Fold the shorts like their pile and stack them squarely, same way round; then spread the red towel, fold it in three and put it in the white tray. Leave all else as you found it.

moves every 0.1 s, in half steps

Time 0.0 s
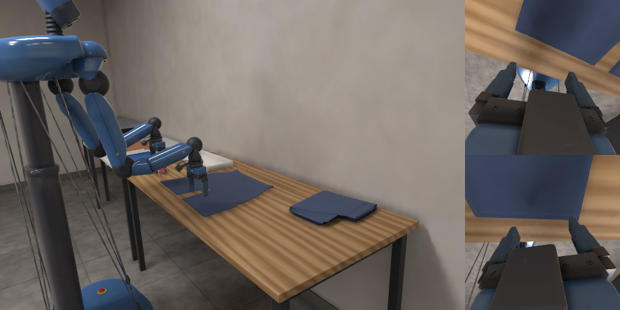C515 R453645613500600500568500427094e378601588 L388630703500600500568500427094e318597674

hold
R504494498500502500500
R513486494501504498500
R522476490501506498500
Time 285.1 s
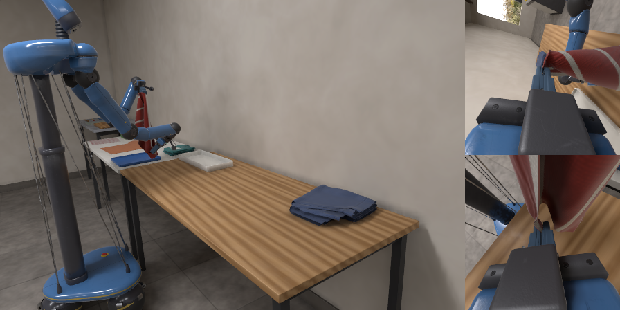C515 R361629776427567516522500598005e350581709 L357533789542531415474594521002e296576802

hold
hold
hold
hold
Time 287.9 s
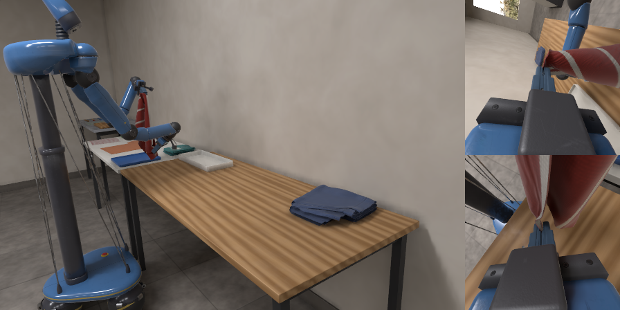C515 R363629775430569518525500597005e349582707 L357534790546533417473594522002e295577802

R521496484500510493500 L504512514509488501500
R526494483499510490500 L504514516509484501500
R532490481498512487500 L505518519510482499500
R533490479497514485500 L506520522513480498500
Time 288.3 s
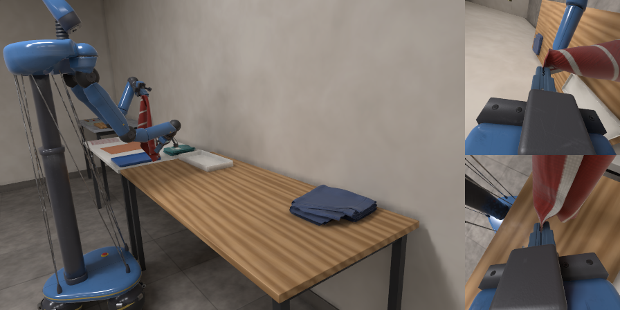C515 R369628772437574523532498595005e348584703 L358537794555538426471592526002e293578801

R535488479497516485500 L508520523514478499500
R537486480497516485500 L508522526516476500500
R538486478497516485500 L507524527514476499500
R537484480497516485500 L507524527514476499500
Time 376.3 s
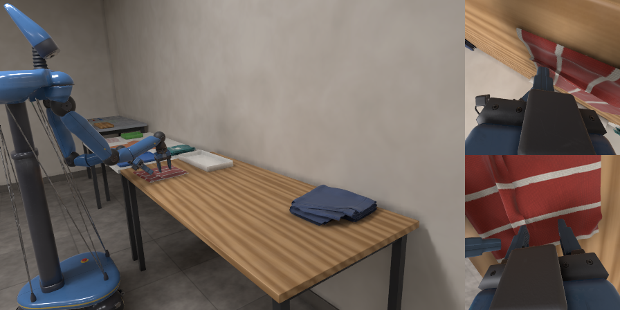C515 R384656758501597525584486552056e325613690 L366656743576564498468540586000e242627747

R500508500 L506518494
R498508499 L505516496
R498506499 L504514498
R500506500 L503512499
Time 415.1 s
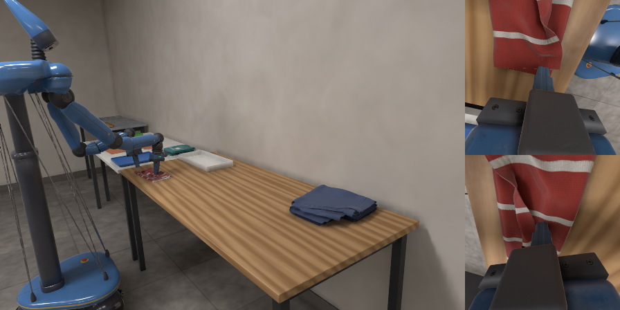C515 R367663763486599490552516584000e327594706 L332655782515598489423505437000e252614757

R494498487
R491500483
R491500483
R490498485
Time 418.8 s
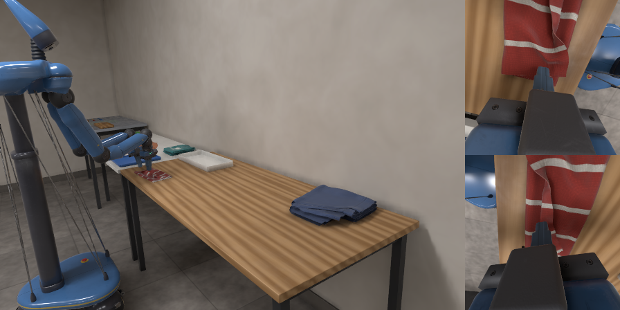C515 R359653755495600506554498584000e313609688 L337656783526594480424507436000e252614759

R498498543 L507502500492500493500
R501498542503500499500 L506502501494500494500
R501498538504500498500 L504502500494500494500
R502500533 L503502499493500492500
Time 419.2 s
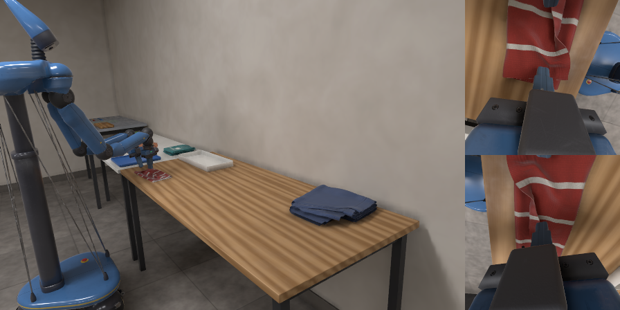C515 R359653763496600507554496584000e315606694 L338656783530592475424507435000e252614759

R502506529 L501504498494500494500
R502510524 L501504498496498495500
R502518517 L502508501
R502524513 L500512500500500500500
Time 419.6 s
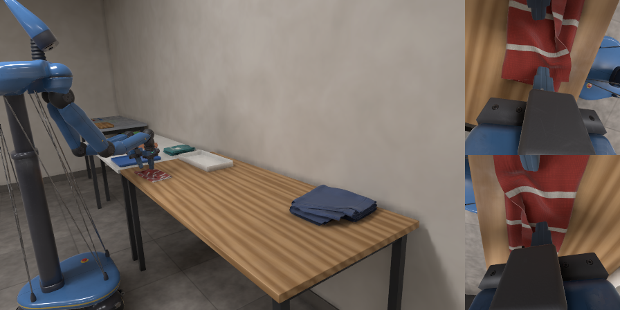C515 R359656769497600507554496584000e316603698 L339658783533590472425508434000e250614759

R501526505 L501514498
R500522500 L501516498
R498518499 L498516499
R498516499 L498514499
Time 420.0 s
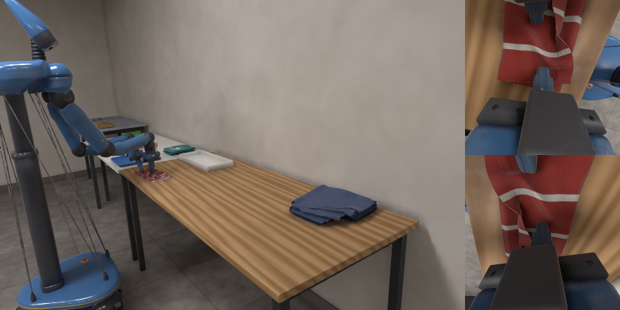C515 R359661769497600508554495584000e317603698 L339661783533590473425508435000e250615759

R498512499 L500510500
R498508499 L500508500
R498504499
R497500498
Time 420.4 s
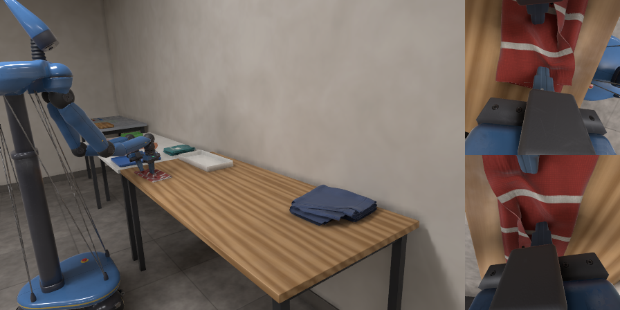C515 R359663769497600508554495584000e316603698 L339663783533590473425508435000e250615759

R496498495
R492500493
R491500492
R490498494
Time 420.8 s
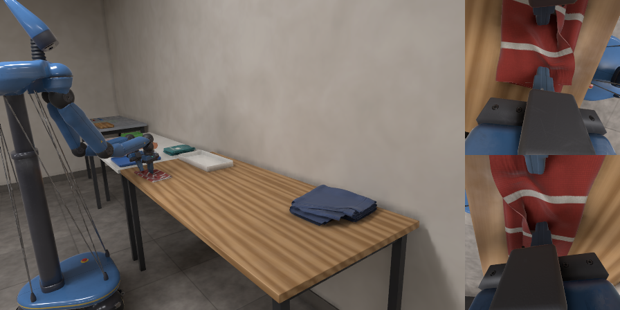C515 R357663768497600508554495584000e315604697 L339663783533590473425508435000e250615759

R489498491
R488500489
R486500488
R486500488
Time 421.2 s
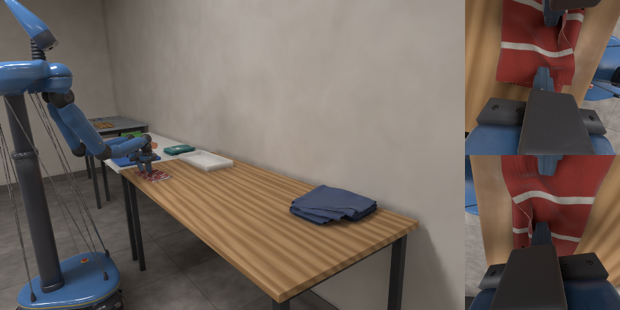C515 R355663766497600508554495584000e313606694 L339663783533590473425508435000e250615759

R487500486
R488500484
R488500484
R488500484
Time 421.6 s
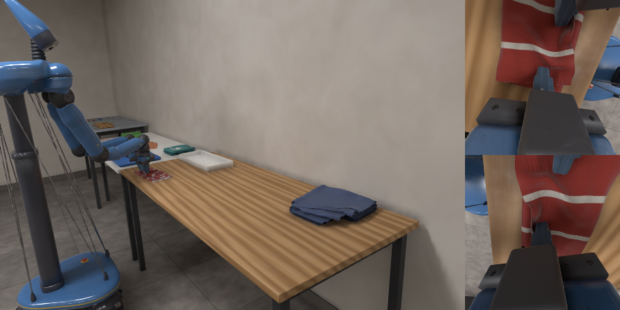C515 R352663762497600508554495584000e311609691 L339663783533590473425508435000e250615759

R494500487
R498500487
R503498488
R505500487
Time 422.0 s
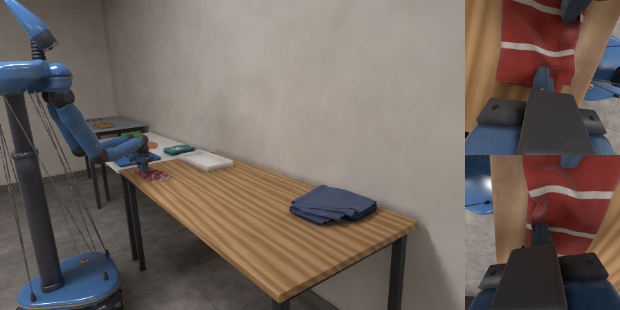C515 R352663759497600508554495584000e309610688 L339663783533590473425508435000e250615759

R509500484
R512500484
R513500485
R513500485
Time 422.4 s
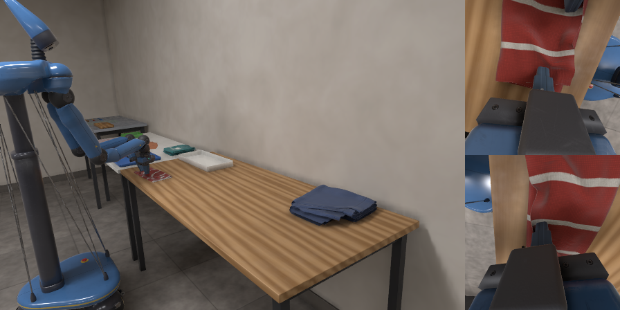C515 R354663756497600508554495584000e310610686 L339663783533590473425508435000e250615759

R512500486
R512500486
R511498488
R511498488
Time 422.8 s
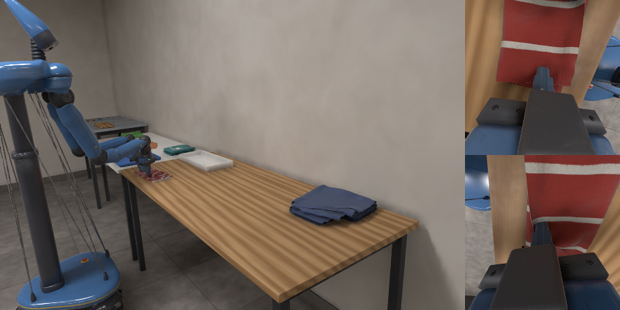C515 R357663753497600508554495584000e310611685 L339663783533590473425508435000e250615759

R511500488
R513500489
R513500489
R510500490
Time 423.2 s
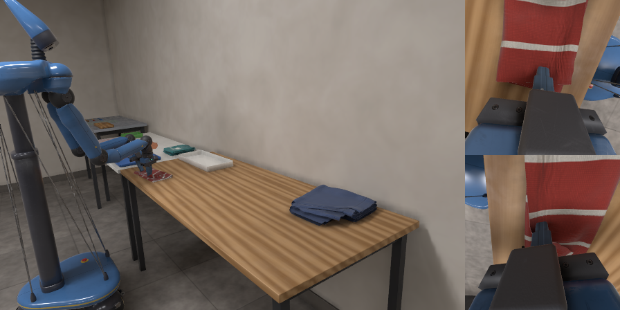C515 R360663750497600508554495584000e311611684 L339663783533590473425508435000e250615759

R507500492
R506498494
R506498494
hold
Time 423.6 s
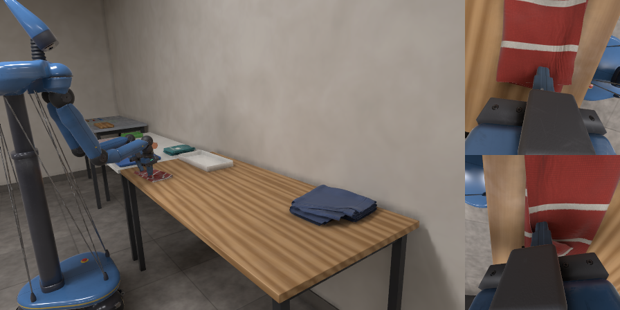C515 R361663749497600508554495584000e311611684 L339663783533590473425508435000e250615759

R501500498
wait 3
R503500499
R505500499
R509498496
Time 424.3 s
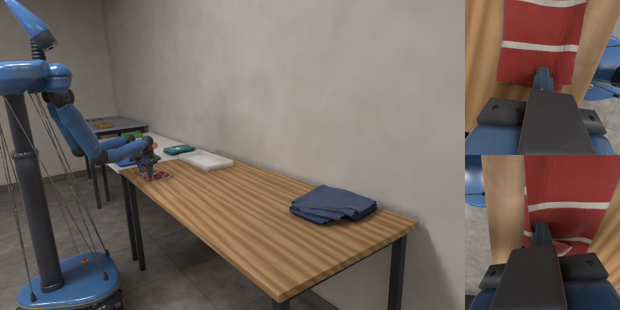C515 R362663749497600508554495584000e312611684 L339663783533590473425508435000e250615759

R512498495
R515500495
R517500491
R515500490
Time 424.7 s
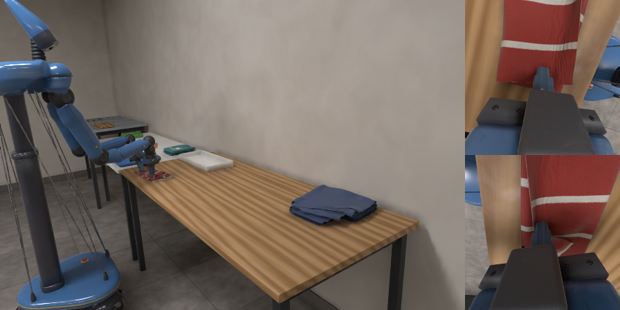C515 R365663747497600508554495584000e313610684 L339663783533590473425508435000e250615759

R513500489
R512498486
R513498485
R513500485
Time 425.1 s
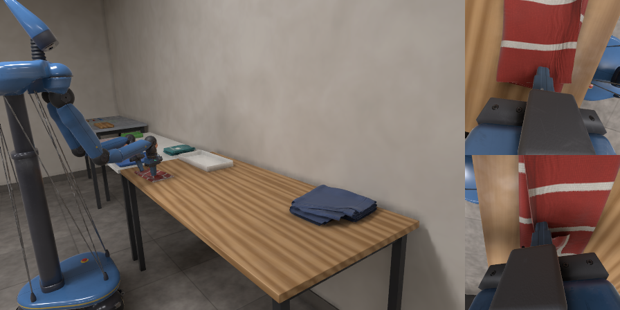C515 R368663744497600508554495584000e314610683 L339663783533590473425508435000e250615759

R511500485
R511500485
R512500486
R511500485
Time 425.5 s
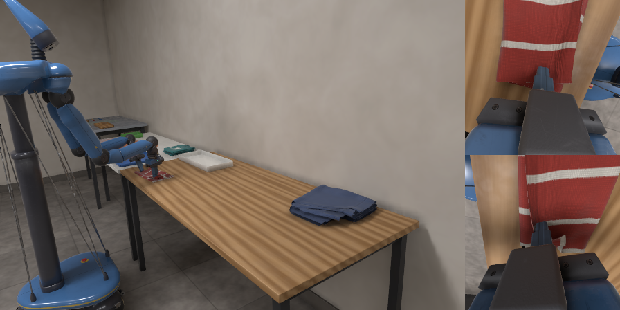C515 R370663741497600508554495584000e315610682 L339663783533590473425508435000e250615759

R509498484
R507498483
R505500482
R504500484
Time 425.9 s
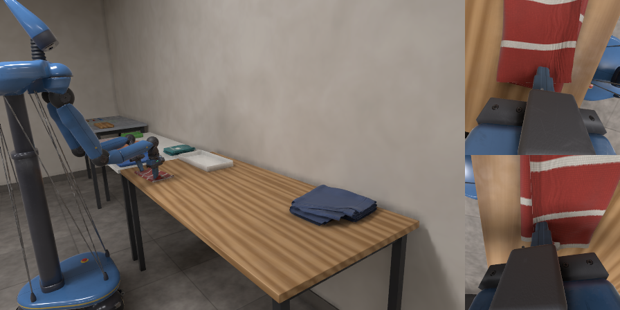C515 R373663738497600508554495584000e315611680 L339663783533590473425508435000e250615759

R504500486
R502500489
R500500493
hold
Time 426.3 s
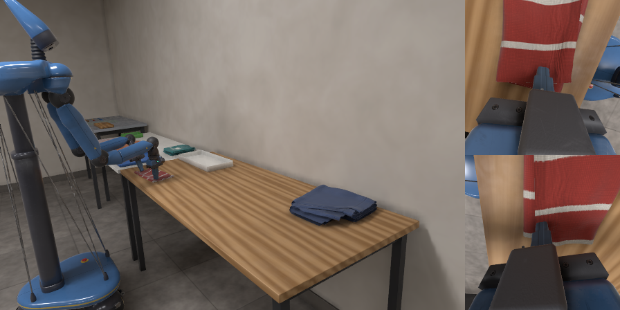C515 R373663735497600508554495584000e314611679 L339663783533590473425508435000e250615759

hold
R500498500
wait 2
R501492498502502501500
R504484498501506503500
